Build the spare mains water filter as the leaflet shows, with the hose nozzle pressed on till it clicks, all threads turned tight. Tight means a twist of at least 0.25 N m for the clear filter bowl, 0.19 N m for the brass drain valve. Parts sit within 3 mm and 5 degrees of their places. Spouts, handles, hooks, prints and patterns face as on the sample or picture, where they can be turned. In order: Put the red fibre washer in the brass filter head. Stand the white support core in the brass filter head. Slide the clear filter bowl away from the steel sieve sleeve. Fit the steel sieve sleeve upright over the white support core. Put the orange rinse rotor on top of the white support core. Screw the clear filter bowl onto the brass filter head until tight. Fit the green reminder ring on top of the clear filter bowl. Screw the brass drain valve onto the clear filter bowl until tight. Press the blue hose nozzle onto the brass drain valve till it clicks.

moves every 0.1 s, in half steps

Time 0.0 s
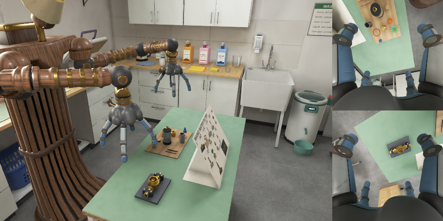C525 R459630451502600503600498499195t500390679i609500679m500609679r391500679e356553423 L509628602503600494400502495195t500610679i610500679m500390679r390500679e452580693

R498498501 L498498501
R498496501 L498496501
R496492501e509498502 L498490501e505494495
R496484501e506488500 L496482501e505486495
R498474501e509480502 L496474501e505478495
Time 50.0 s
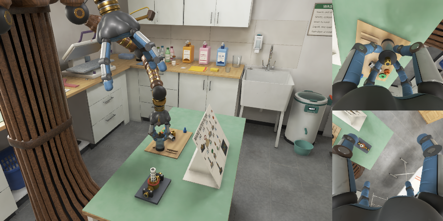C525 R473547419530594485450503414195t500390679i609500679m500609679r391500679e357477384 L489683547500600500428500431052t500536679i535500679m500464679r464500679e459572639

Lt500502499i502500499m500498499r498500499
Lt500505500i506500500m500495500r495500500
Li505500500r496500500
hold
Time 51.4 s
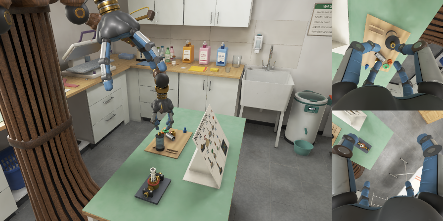C525 R473547419530594485450503414195t500390679i609500679m500609679r391500679e357477384 L495665554501600500427500432062t500541679i541500679m500459679r459500679e461562648

L558496578501506502500e496478530
L556524572500506500500e494492518
L547552560500506500500e492510502
L530576542500506500500e492528486
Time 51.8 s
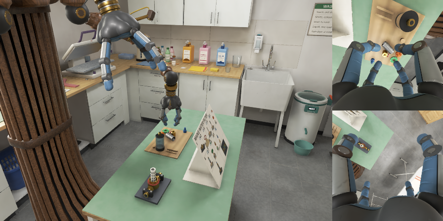C525 R473547419530594485450503414195t500390679i609500679m500609679r391500679e357477384 L507670569499600500424499435062t500541679i541500679m500459679r459500679e459560654

L514588521501506498500e493540473
L502582508501504498500e495542466
L496562501e496532470
L496536501499502498500
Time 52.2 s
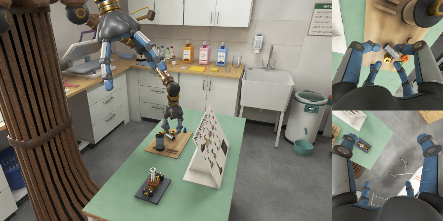C525 R473547419530594485450503414195t500390679i609500679m500609679r391500679e357477384 L509688572499600500422500437062t500541679i541500679m500459679r459500679e457568649

L498514501
hold
hold
hold
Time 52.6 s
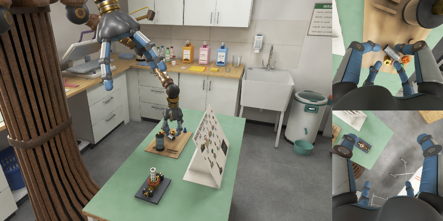C525 R473547419530594485450503414195t500390679i609500679m500609679r391500679e357477384 L509690572500600500422500438062t500541679i541500679m500459679r459500679e457569648

Lt500497500i503500500m500502500r497500500
Li505500501r495500501
hold
Lt500497500i505500501m500502500r495500501
Lt500497500i505500501m500502500r495500501
